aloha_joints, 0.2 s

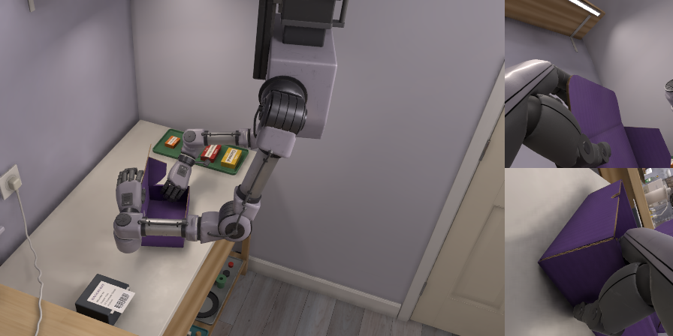R joints -8 -5 91 46 -68 -117, 388 -95 18, 46 15 -87, -9 99 12, 4, tips 15 33 124, 21 53 124, 5 52 124, -11 53 121, -30 55 109. L joints 12 11 77 112 -85 -82, 453 75 226, 2 -90 -44, -20 42 -88, 47, tips 18 -24 125, 24 -85 127, 5 -87 125, -15 -94 121, -38 -93 108. Torso joints 679. Base. Camera 112 1337 1380, -1 -77 -64, -100 -5 7
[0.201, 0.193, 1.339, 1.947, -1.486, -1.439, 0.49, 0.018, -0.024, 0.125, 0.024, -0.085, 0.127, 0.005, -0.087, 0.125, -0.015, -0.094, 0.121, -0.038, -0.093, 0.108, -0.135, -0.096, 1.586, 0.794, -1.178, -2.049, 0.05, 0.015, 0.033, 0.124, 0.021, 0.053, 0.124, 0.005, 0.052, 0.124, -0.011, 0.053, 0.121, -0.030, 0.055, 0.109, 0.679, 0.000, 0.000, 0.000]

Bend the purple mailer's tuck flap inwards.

[0.186, 0.201, 1.370, 1.959, -1.521, -1.596, 0.61, 0.015, -0.013, 0.125, 0.024, -0.086, 0.127, 0.005, -0.090, 0.126, -0.015, -0.092, 0.121, -0.038, -0.093, 0.108, -0.121, -0.096, 1.533, 0.789, -1.152, -2.072, 0.00, 0.018, 0.060, 0.112, 0.020, 0.041, 0.119, 0.005, 0.047, 0.122, -0.011, 0.051, 0.120, -0.030, 0.055, 0.109, 0.678, 0.000, 0.000, 0.000]
